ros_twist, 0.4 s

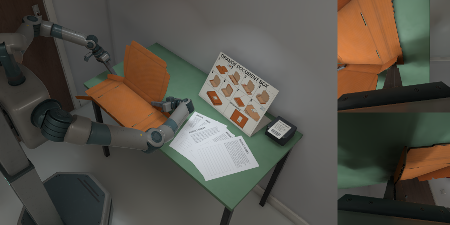R 682 -123 826, -14 88 -46, -96 0 28, 3. L 666 232 832, 23 -42 -88, 12 91 -41, 0. Base. Camera -207 -1146 2223, 48 48 -74, 72 -70 1

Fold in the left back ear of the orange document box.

right_twist: {linear: {x: 0.000, y: 0.000, z: 0.000}, angular: {x: 0.00, y: 0.00, z: 0.00}}
right_gripper: {position: 0.000}
left_twist: {linear: {x: 0.001, y: 0.000, z: 0.000}, angular: {x: 0.00, y: 0.00, z: 0.00}}
left_gripper: {position: 0.000}
cmd_vel: {linear: {x: 0.000, y: 0.000}, angular: {z: 0.000}}
